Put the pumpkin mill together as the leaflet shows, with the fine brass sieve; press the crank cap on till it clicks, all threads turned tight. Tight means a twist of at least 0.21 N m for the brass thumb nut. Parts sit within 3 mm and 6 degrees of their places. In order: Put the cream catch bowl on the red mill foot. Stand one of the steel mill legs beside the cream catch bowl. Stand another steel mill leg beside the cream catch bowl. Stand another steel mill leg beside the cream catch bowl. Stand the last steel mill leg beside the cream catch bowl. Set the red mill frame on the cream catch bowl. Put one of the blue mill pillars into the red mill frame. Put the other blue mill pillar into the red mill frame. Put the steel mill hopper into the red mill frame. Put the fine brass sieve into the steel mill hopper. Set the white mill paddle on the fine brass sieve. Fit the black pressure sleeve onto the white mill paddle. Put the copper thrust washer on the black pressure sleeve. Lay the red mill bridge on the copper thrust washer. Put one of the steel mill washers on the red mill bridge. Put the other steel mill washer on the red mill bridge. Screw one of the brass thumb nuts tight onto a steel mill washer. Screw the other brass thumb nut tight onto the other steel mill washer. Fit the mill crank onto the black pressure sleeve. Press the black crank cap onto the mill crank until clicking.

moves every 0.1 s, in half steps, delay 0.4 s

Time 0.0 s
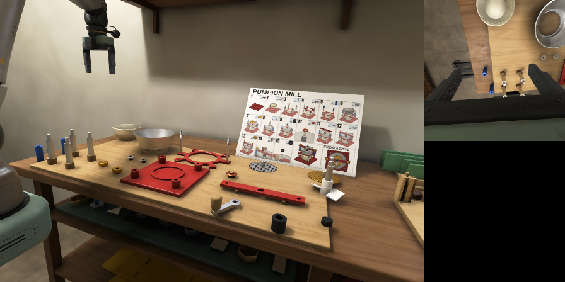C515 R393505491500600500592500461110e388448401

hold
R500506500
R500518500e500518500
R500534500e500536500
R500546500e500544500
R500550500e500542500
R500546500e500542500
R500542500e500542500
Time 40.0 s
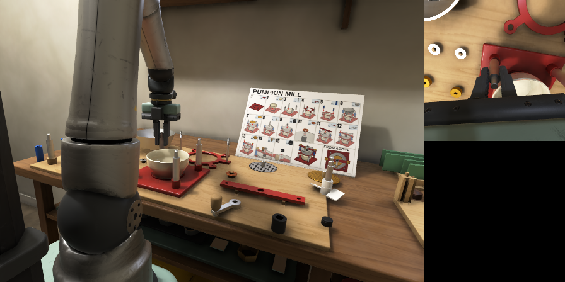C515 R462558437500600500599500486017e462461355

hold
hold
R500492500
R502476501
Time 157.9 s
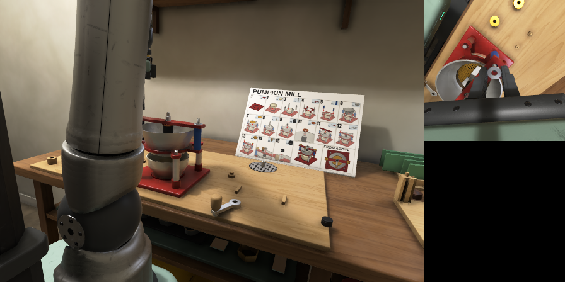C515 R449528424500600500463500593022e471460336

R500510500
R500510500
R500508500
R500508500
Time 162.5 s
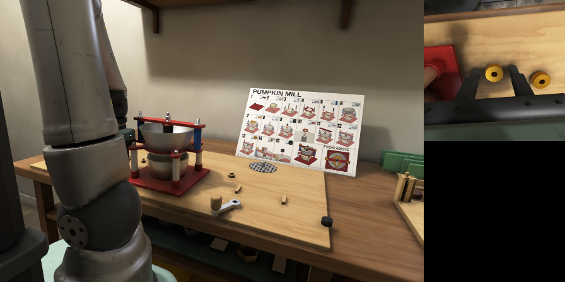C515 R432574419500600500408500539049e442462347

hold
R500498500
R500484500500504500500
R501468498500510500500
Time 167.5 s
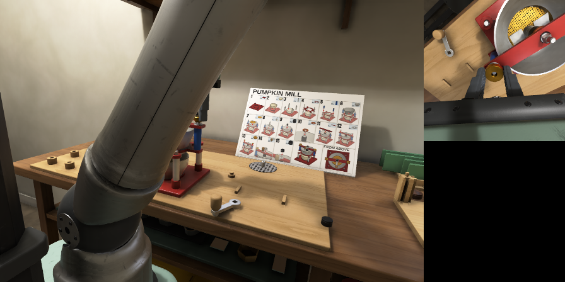C515 R492530406500600500439500579029e506472316

R500500500500608500500
R500500500500608500500e447484504
R500500500500606500500
R500500500502606501500
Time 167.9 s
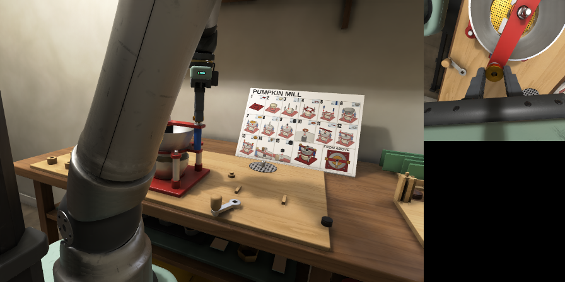C515 R492530406500600500499500600029e495467315

R500500500502606501500
R502502501500606500500e471492507
R502502501500606500500
R502502501500606500500
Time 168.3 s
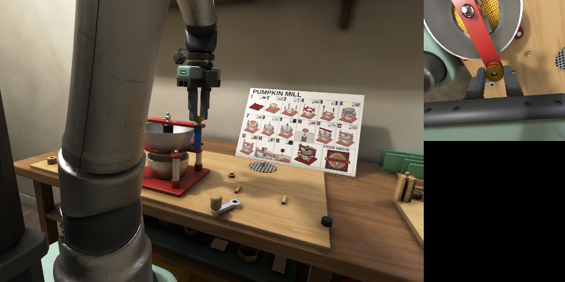C515 R492530406500600500573500569029e482463316

R502502501500606500500
R502502501500606500500
R502502501502606501500
R502502501502606501500e489500501
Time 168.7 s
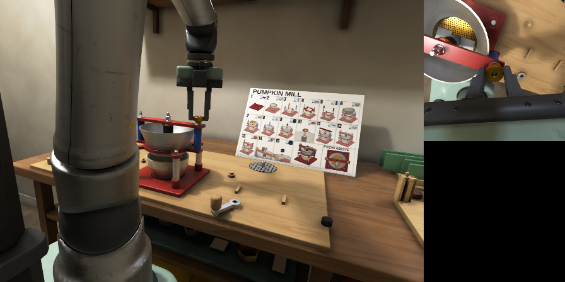C515 R492530406500600500600500494029e474461318

R502500501500608500500
R502500501500608500500
R502502501502606501500
R502502501502598501500
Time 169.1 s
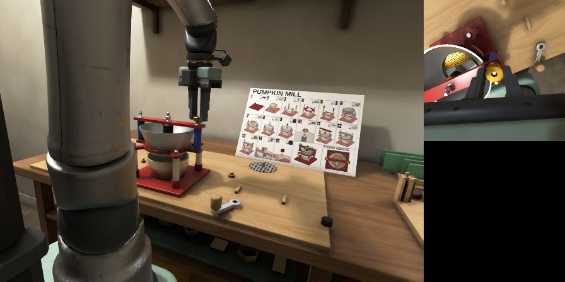C515 R492530406500600500564500423029e469460319

R502500501500562500500
hold
hold
hold
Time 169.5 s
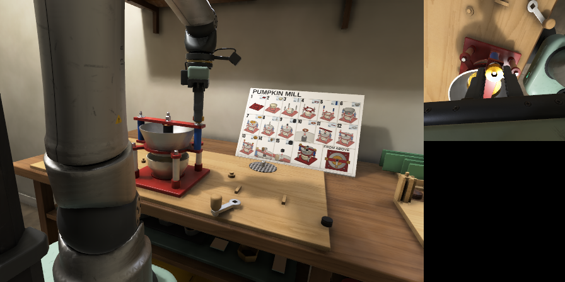C515 R492530406500600500489500401029e466460320

R502502501500500500513
hold
hold
hold
R500498500500474500500
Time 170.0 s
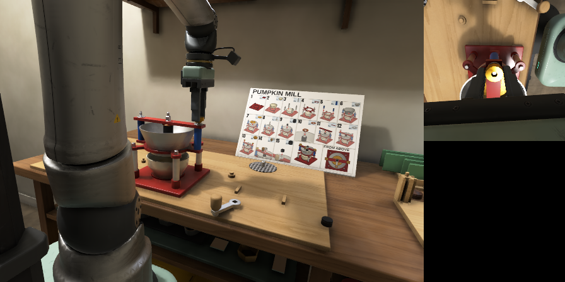C515 R492530406500600500471500404029e465460321

R500498500500432500500e515502492
R500500500500404500500
R501500498500396500500
R500500500500394500500
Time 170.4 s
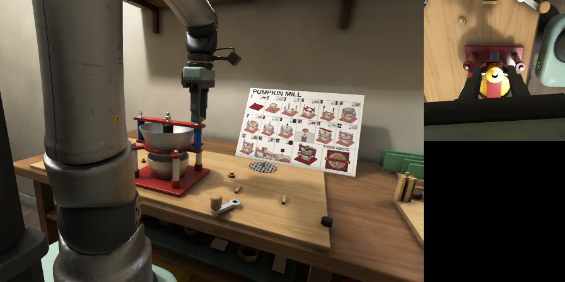C515 R492531406500600500471500404042e465460321

R500500500500394500500
R500500500500394500500
R501500498500394500500e523502492
R500500500501394498500
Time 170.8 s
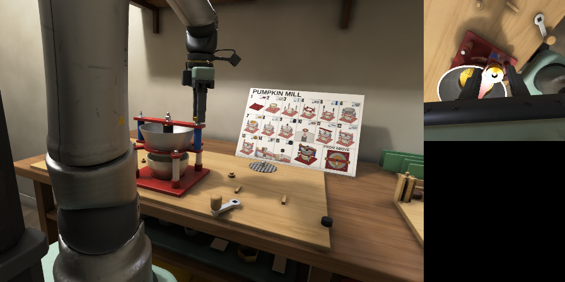C515 R492531406500600500534500406042e468460320

R500500500501396498500
R500500500498396499500
R500500500498394499500e530506496
R500500500500394500500
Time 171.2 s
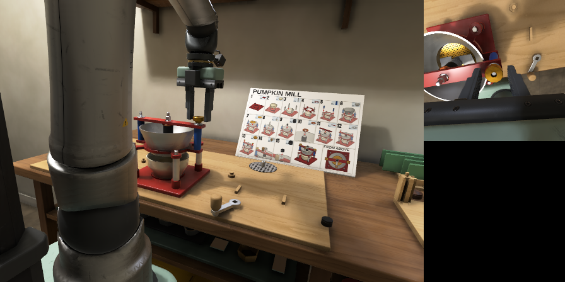C515 R492531406500600500592500460042e471461318

R500500500500394500500
R499500502500396500500e541512493
R500500500500396500500
R501500498500394500500
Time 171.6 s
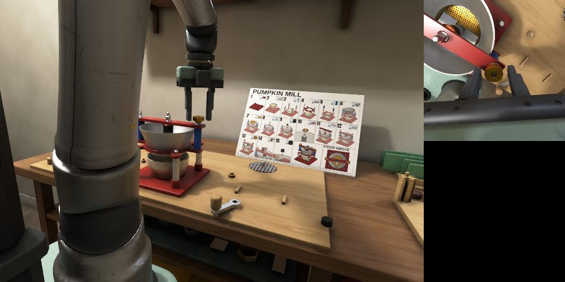C515 R492531406500600500592500539042e477462317

R500500500501394498500e559520495
R500500500501394498500
R500500500500394500500e574530502
R500500500500396500500
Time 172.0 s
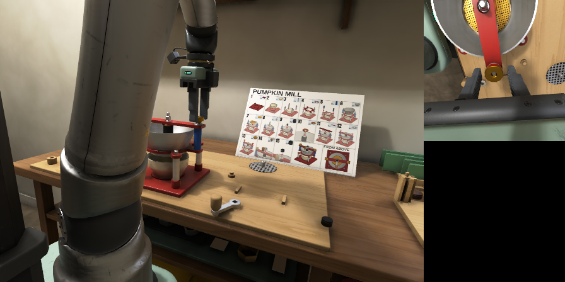C515 R492531406500600500536500593042e486464316

R502502501500396500500e580542511
R500500500500420500500
R500500500500462500500
hold
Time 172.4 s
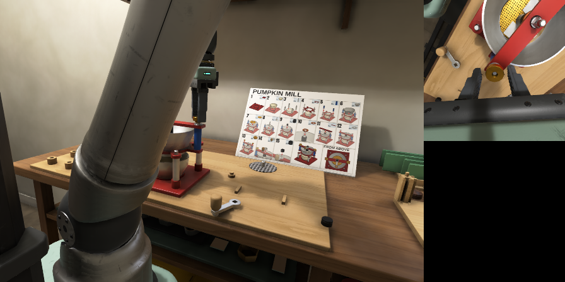C515 R492530406500600501457500590042e500469315

hold
R500500500500502500460
R500500500500500500460
R500500500500500500472
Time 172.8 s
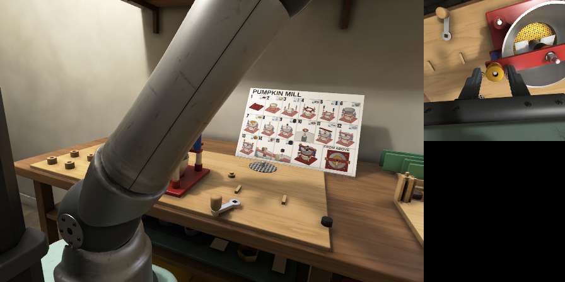C515 R492531406500600501415500552042e513476317

hold
R500500500500524500500
R502500501500568500500
R500500500500596500500e428462491
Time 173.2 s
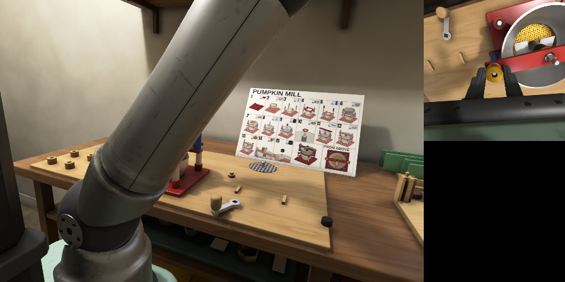C515 R492531406500600501415500552028e513476317

R500500500500606500500
R500500500500606500500
R500500500500606500500e433472502
R500500500500604500500
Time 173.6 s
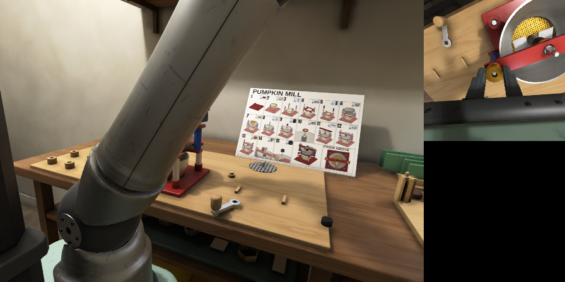C515 R492531406500600501430500571027e507473316

R500500500500604500500
R500500500500606500500
R500500500500606500500e461490506
R500500500502604501500
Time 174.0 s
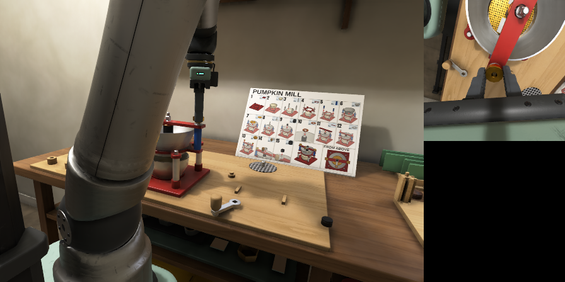C515 R492531406500600500503500600027e491466315

R500500500502604501500
R502500501500606500500
R502500501500606500500
R500500500502606501500e485498502
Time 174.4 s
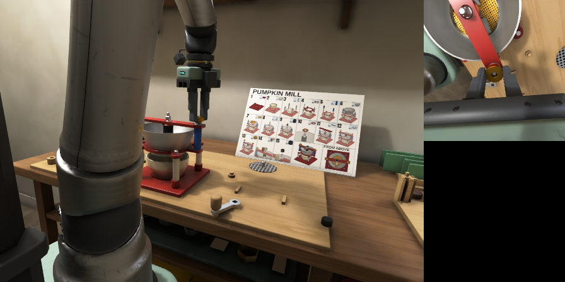C515 R492531406501600500574499567027e479462317

R500500500502606501500
R500500500502606501500
R502500501502606501500
R502500501502604501500
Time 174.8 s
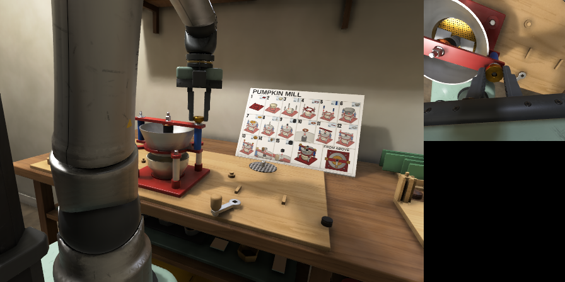C515 R492531406500600500600500492027e472461318

R502500501502604501500
R500500500502606501500
R500500500502606501500e494500498
R502500501502582501500
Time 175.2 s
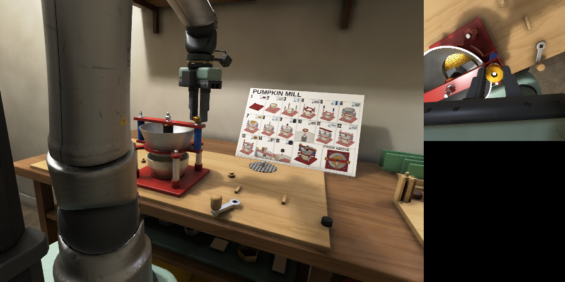C515 R492531406500600500563500422027e469460319

R502500501502538501500
hold
hold
R500500500501500498515
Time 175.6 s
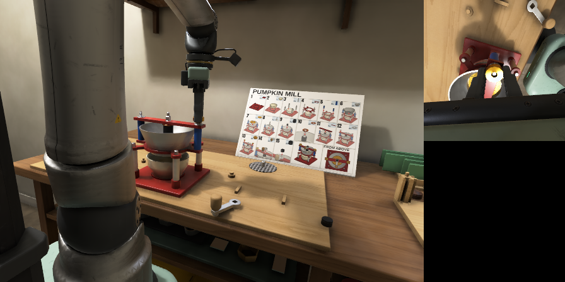C515 R492531406500600500488500401027e466460320

hold
hold
hold
R500500500502492501500
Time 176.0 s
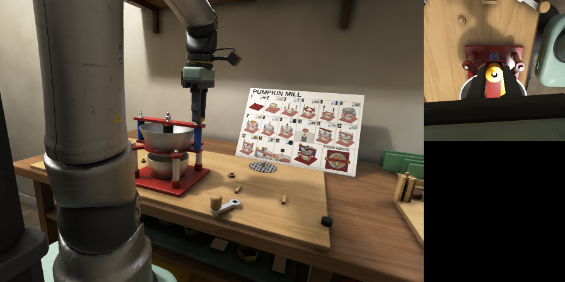C515 R492531406500600500471500404027e465460321

R500500500500454500500
R500500500500414500500
R500500500500398500500
R500500500500396500500
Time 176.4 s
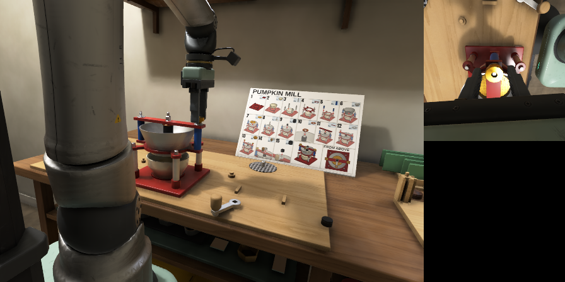C515 R492531406501600500471500404042e465460320

R500500500498394499500e519502497
R500500500498394499500
R500500500500394500500
R500500500500396500500
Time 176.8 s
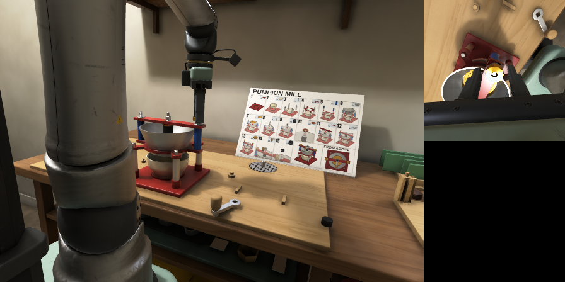C515 R492531406500600501524501403042e467460319

R502500501500396500500
R500500500500394500500e526504495
R500500500501394498500
R500500500501394498500
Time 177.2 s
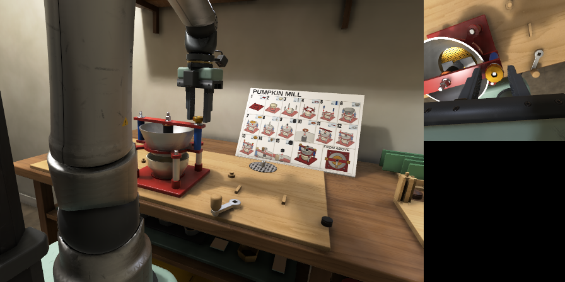C515 R492531406500600500587500451042e471460319

R500500500498396499500e533508494
R500500500498396499500
R500500500500394500500
R500500500500394500500e548514492
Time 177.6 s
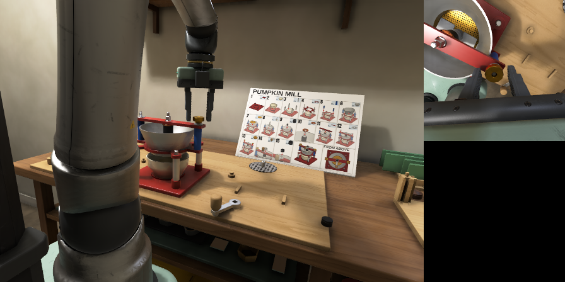C515 R492531406500600501596500529042e476461317

R502500501500394500500
R500500500500394500500
R500500500501396498500e569526498
R500500500500396500500
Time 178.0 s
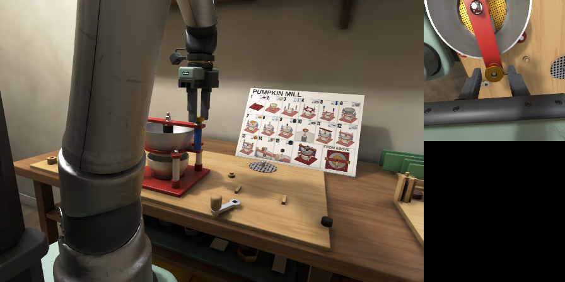C515 R492531406500600500545500589042e483463316

R500500500500396500500
R500500500500402500500e576540510
R500500500500440500500
R500500500500480500500
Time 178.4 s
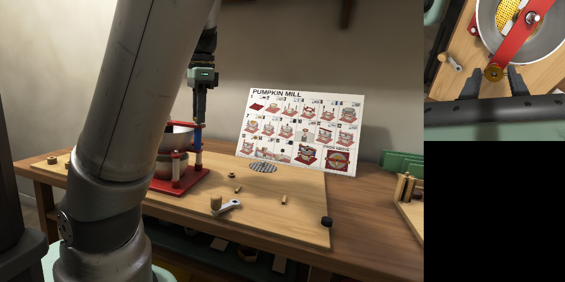C515 R492531406501600500466500594042e497468316

hold
R500500500500500500460
R500500500500502500460
R500500500500502500469
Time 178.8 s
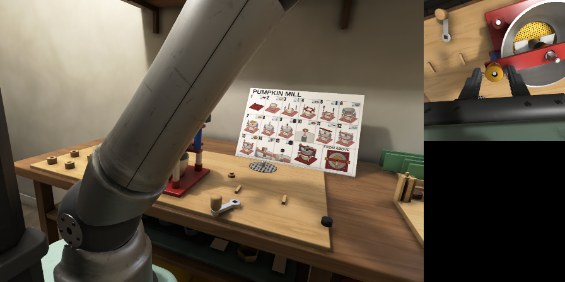C515 R493531406500600500416500554042e511475317

R500500500500500500500
R500500500500506500500
R500500500500544500500
R500500500500586500500
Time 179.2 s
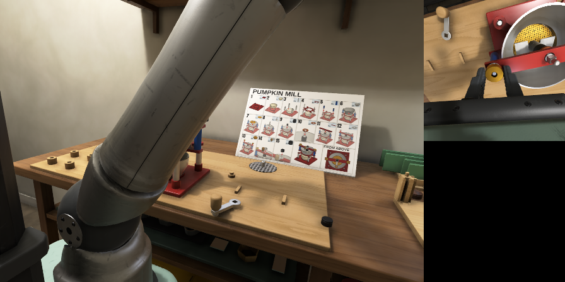C515 R492531406500600500415500553029e511475317

R500500500500604500500e425464492
R500500500500606500500
R500500500500604500500
R500500500500604500500
